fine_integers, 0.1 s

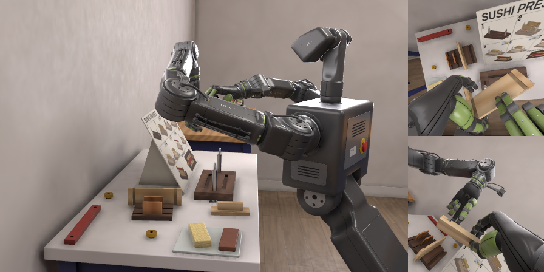R 424 61 289, 30 56 -77, 41 66 63, 7, tips 15 34 124, 24 56 126, 6 56 125, -10 42 56, -22 42 51. L 389 117 283, -38 -67 -64, -33 -55 77, 75, tips 15 -2 124, 24 -92 125, 6 -92 125, -10 -40 64, -22 -39 56. Base. Camera -461 1305 528, 57 -79 -21, -81 -59 2
42401,6078,28872,7506,27275,9917,728,1498,3381,12417,2363,5603,12553,602,5615,12488,-1040,4221,5572,-2222,4172,5076,38915,11669,28269,22044,-5972,-2653,7451,1478,-207,12422,2374,-9157,12544,594,-9158,12500,-1013,-4032,6406,-2187,-3925,5637,0,0,0

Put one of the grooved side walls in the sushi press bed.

42400,6083,28892,7510,27275,9922,0,1634,4797,11945,2250,4854,12303,607,5054,12241,-1064,4244,5557,-2189,4168,5058,39706,13217,29767,22056,-5960,-2656,7464,1485,-160,12419,2370,-9179,12542,589,-9142,12505,-1019,-3998,6569,-2159,-4014,5817,1,-3,-2
